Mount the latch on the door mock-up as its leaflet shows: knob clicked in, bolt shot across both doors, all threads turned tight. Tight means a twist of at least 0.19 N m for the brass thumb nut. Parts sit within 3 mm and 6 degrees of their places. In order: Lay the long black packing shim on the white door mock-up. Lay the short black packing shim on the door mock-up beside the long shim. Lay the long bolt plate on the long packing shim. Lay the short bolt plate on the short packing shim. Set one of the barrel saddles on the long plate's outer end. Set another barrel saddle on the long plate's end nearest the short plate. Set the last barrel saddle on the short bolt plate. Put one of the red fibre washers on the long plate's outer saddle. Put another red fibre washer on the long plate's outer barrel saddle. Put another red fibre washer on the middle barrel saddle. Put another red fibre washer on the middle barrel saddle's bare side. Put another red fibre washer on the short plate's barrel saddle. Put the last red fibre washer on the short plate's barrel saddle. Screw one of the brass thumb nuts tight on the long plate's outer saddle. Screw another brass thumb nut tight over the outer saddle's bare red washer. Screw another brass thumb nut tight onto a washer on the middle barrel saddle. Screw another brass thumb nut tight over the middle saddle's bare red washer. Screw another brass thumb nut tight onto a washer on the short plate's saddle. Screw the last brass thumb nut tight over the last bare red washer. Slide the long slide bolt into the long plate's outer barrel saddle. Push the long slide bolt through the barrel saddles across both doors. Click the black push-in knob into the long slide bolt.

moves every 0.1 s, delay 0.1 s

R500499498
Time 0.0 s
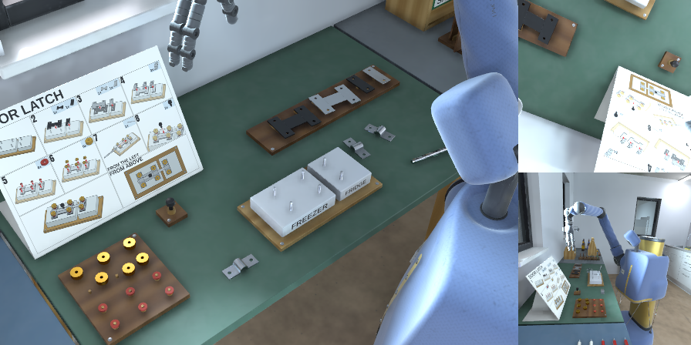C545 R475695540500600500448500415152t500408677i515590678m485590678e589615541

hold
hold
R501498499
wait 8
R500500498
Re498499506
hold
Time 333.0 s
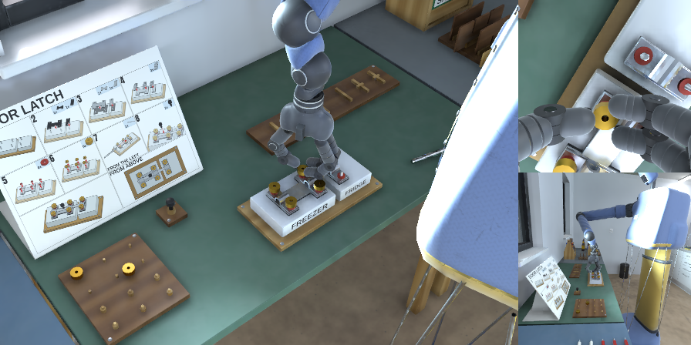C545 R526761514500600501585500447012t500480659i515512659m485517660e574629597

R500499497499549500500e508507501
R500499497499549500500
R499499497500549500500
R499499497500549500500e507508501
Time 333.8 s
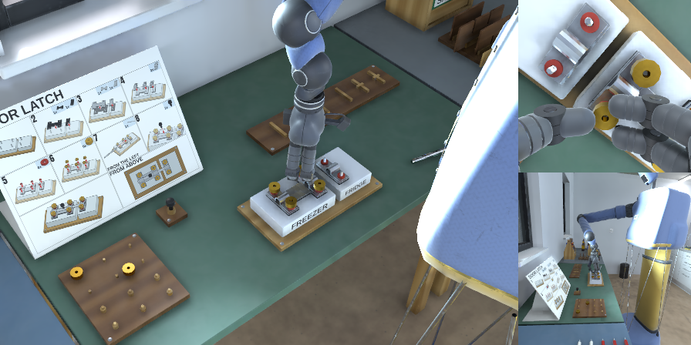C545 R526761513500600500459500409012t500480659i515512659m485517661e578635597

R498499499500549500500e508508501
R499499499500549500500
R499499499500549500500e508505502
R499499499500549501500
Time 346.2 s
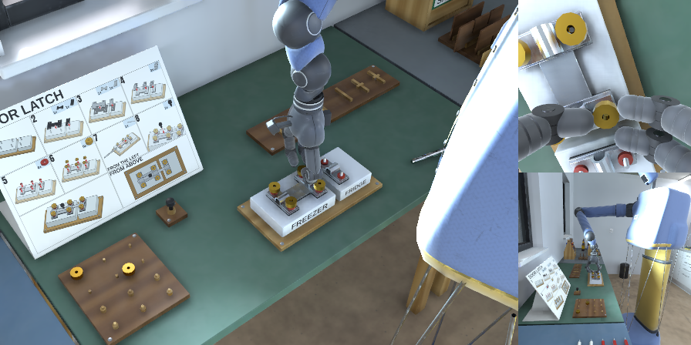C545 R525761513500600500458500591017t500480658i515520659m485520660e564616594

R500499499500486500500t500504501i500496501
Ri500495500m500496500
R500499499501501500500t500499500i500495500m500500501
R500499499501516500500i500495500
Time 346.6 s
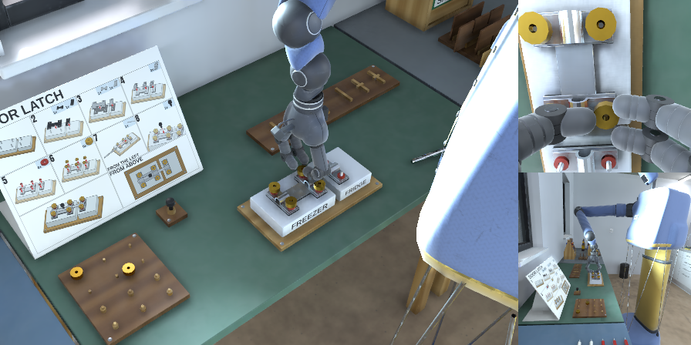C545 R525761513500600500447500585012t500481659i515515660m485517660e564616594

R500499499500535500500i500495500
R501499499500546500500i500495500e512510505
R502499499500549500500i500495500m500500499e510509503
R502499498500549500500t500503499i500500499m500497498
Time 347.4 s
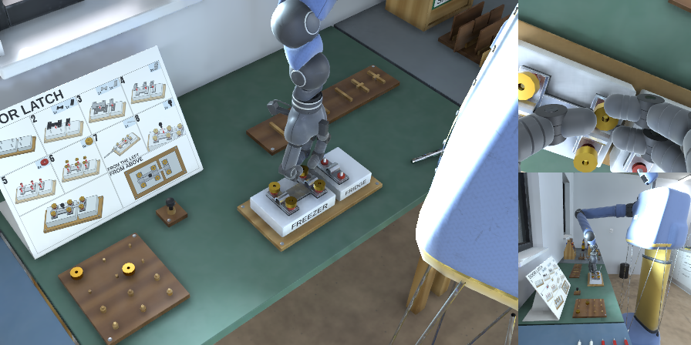C545 R525761513500600500568500573009t500481659i515509660m485518661e569623596

R502499497500549500500
R502499496500549500500e509509503
R502499496500549500500e507507502
R502499496500549500500
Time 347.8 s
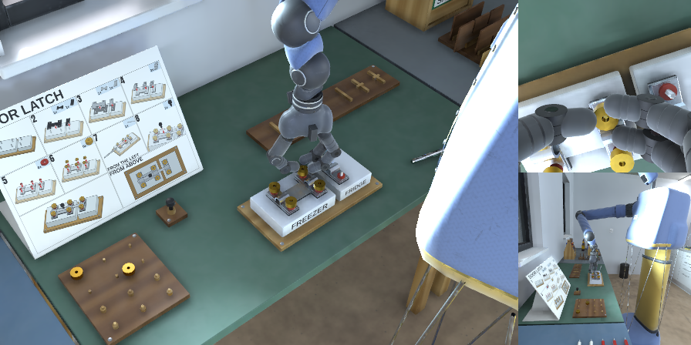C545 R525761514500600500599500511009t500481659i515509660m485518661e572626597

R501499496500550500500
R501499496500550500500
R501499495500549500500e506508501
R500499495500549500500e506506502
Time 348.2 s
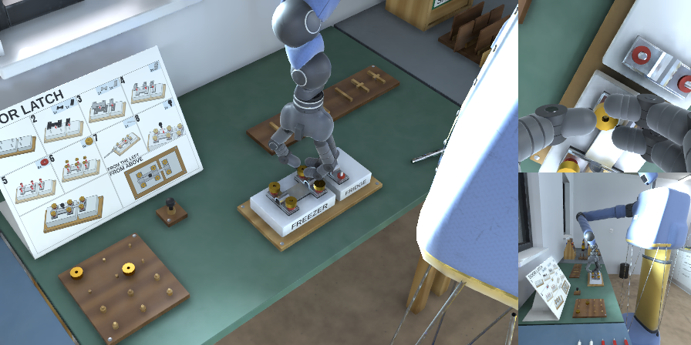C545 R526761514500600500582500443009t500481659i515509660m485517661e575629597

R499499496499549500500e507506501
R499499496499549500500
R499499496500549500500
R498499496500549500500
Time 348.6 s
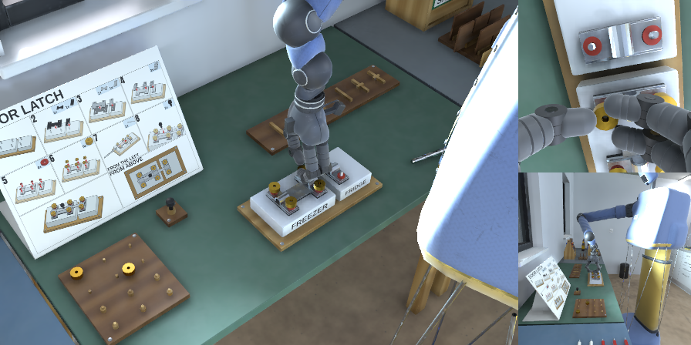C545 R526761513500600500525500403009t500481659i515509660m485517661e577632597

R498499497500549500500e505507500
R498499497500549500500
R498499498500549500500
R498499498500549500500e507507501
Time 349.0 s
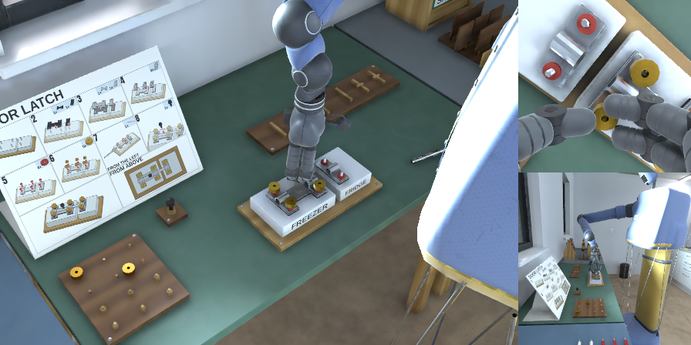C545 R526761513500600500456500410009t500481659i515508660m485517661e579636597

R498499499500549500500
R498499499500550500500e507506501
R498499499500550501500
R498499500500549501500e508505501
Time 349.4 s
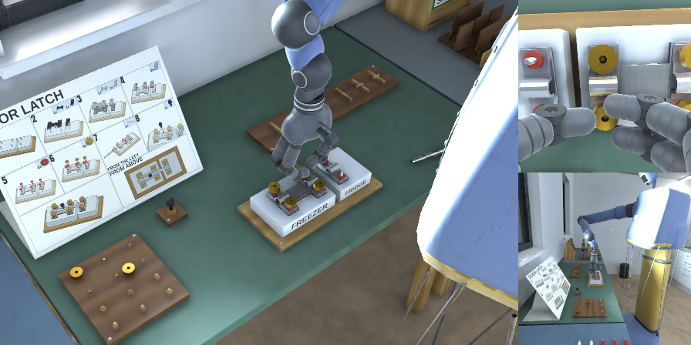C545 R526761513500600501408500461009t500481659i515508660m485517661e580639597

R499499500499549500500
R499499500499549500500
R499499500500549500500i500498498e507505501
R500499501500537500500t500503499i500499499m500497499
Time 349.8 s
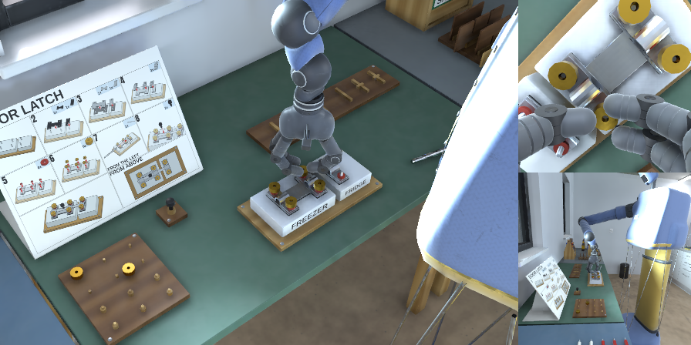C545 R525761512500600500405500530009t500481659i515508660m485517661e582641597

R500499501500518500500t500499500i500501500m500501500
Rt500498500i500502500m500502500
Rt500497500i500504500m500503500
Rt500495500i500505500m500505500
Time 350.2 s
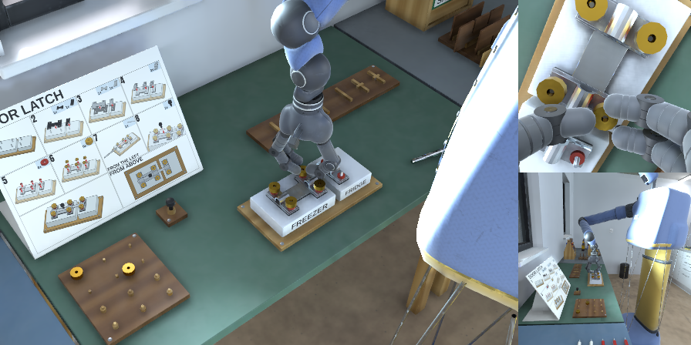C545 R525762512500600500411500545012t500480659i515509660m485519661e582642597

R501499500i500512500
Rt500499500i500514500m500501500
Ri500513500
Ri500505500
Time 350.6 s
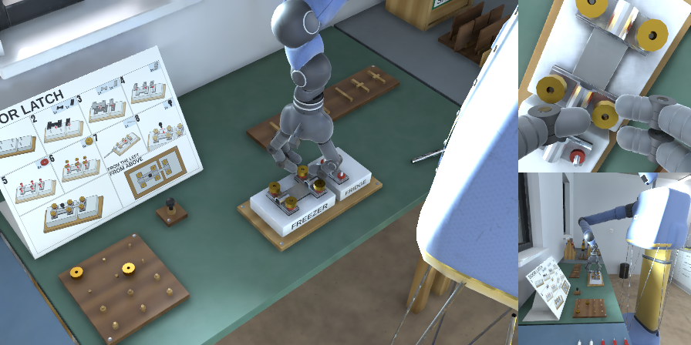C545 R526762513500600500411500545023t500477659i515522660m485522661e583642597

R500499498500486500500i500499501
R500499498501466500500e499495502
R500498499501454500500i500498500
R500498499500451500500
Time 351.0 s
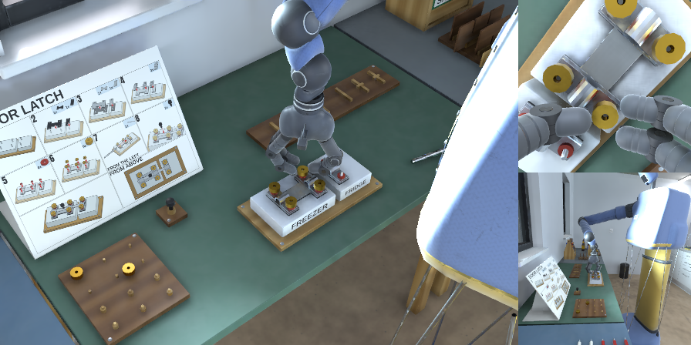C545 R525762513500600501400500506022t500477659i515522660m485521661e581640597

R500499498500450500500e500493502
R500499499500450500500
R500498499501450500500
R500499499500450500500e499492502
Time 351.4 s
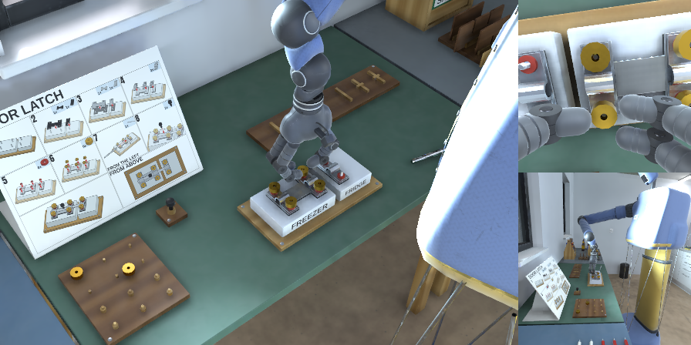C545 R525762513500600500422500438021t500477659i515521660m485521661e580638597

R501499498500450500500
R501499499500451500500
R500498499501451500500e498494501
R500499499501451500500
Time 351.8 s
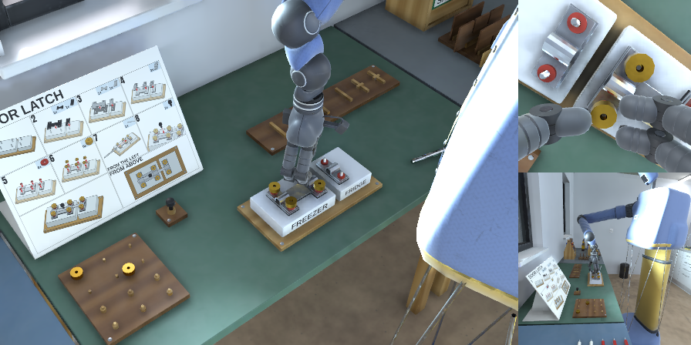C545 R525762513500600500483500402021t500477659i515521660m485521661e578635597

R500499498500450500500e497491501
R500499498500450500500
R500498499500450500500
R501499498500451500500e498492501
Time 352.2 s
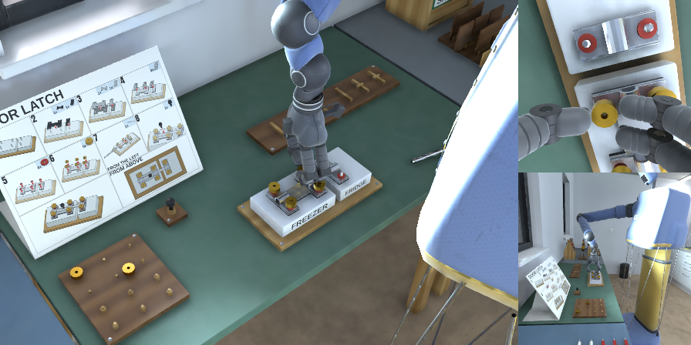C545 R525762513500600500553500415021t500477659i515521660m485521661e575632597

R501498499500451500500
R500498499500450500500
R500499499500450501500e499493500
R501499498501451501500
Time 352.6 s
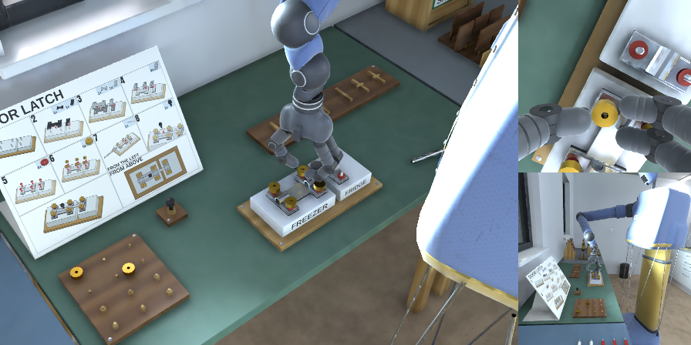C545 R525762513500600500596500472021t500477659i515521660m485521661e573628597

R501498499501450500500
R500498499500450500500e498491500
R500499499500451500500
R500499498500451500500
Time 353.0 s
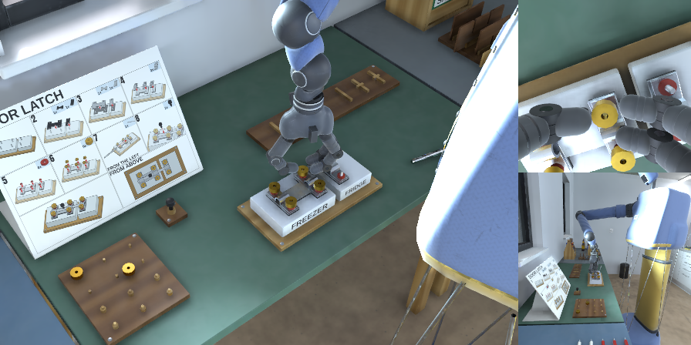C545 R525761513500600500591500542021t500477659i515521660m485521661e571624596

R501499498500450500500e496492499
R500499499500450500500
R500498499500451500500m500499499
R500498499501451500500t500503498i500498499m500497498e497492501
